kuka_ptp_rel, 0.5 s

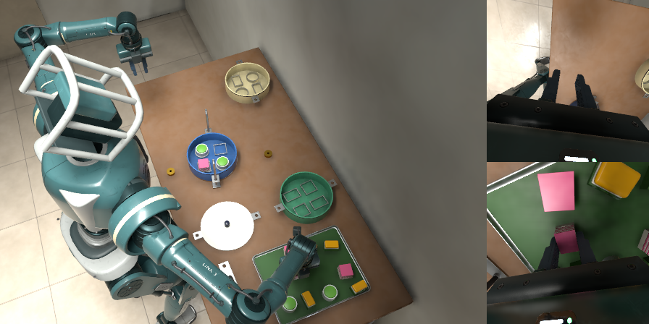R joints 77 82 -107 100 -98 61 -47, 360 -461 28, 0 0 -100, 93 -38 0, 31. L joints 118 84 -114 116 -86 93 -79, 364 399 227, 0 0 -100, 94 -34 0, 28. Torso joints 409. Base. Camera -53 -742 1435, 32 42 -85, 78 -62 -1

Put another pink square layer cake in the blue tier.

R: PTP_REL {A1 3.20, A2 2.35, A3 3.37, A4 4.45, A5 0.58, A6 6.76, A7 1.82}
R: GRIP(28.0)
